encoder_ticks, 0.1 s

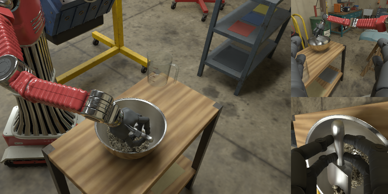R joints 56 67 -28 48 -90 76 -73, 580 -688 145, 55 23 -81, -57 -61 -56, 13, tips 18 -15 144, 18 13 144, -18 12 144, -18 -10 143. L joints 60 20 -17 91 -61 86 -132, 499 43 416, -26 -96 -7, -97 26 0, 126, tips 18 74 147, 18 -74 147, -18 -74 147, -18 74 147. Torso joints 389. Camera 513 -1221 828, 10 72 -69, 100 -8 6
2688,2808,1729,2598,1029,2909,1223,13,18,-15,144,18,13,144,-18,12,144,-18,-10,143,2733,2273,1853,3084,1356,3030,549,126,18,74,147,18,-74,147,-18,-74,147,-18,74,147,389

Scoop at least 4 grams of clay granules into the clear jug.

2718,2822,1721,2578,1018,2946,1308,0,18,14,128,18,-29,114,-18,-29,113,-18,28,115,2733,2273,1853,3085,1356,3030,550,126,18,74,147,18,-74,147,-18,-74,147,-18,74,147,389
